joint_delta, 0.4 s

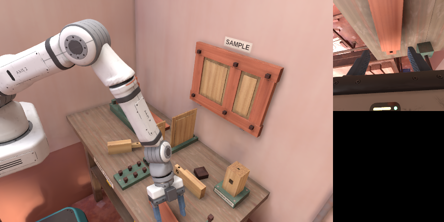R joints 46 57 97 -76 22 -59, 429 -504 846, -5 -48 -88, 99 -11 0, 76. Torso joints 608. Base. Camera 148 -809 1503, 52 68 -52, 81 -58 5

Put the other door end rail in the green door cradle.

R501510490488501505500 B500500500
